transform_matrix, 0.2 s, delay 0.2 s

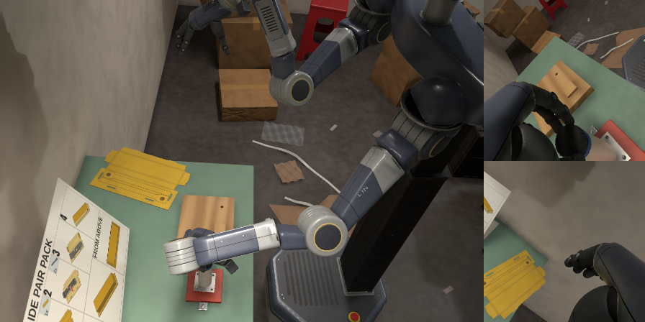R 542 -116 519, 0 0 -100, 100 0 0, 96, tips 15 -12 123, 21 106 124, 4 106 125, -13 107 122, -28 104 102. L 538 288 158, 0 0 -100, 32 95 0, 33, tips 18 -22 124, 24 -70 125, 6 -69 125, -10 -43 56, -22 -42 50. Base. Camera 546 842 1173, -9 -66 -75, -100 6 7
right matrix: 0.000 1.000 -0.002 0.542 1.000 0.000 -0.002 -0.116 -0.002 -0.002 -1.000 0.519; gripper: 0.096; thumb: 0.015 -0.012 0.123; index: 0.021 0.106 0.124; middle: 0.004 0.106 0.125; ring: -0.013 0.107 0.122; little: -0.028 0.104 0.102
left matrix: -0.947 0.322 0.001 0.538 0.322 0.947 -0.005 0.288 -0.003 -0.004 -1.000 0.158; gripper: 0.033; thumb: 0.018 -0.022 0.124; index: 0.024 -0.070 0.125; middle: 0.006 -0.069 0.125; ring: -0.010 -0.043 0.056; little: -0.022 -0.042 0.050
base: 0.000 0.000 0.000

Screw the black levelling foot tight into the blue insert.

left matrix: -0.961 0.278 -0.003 0.537 0.278 0.961 -0.004 0.288 0.002 -0.005 -1.000 0.176; gripper: 0.057; thumb: 0.017 -0.009 0.124; index: 0.024 -0.084 0.125; middle: 0.006 -0.085 0.125; ring: -0.010 -0.042 0.059; little: -0.022 -0.040 0.054
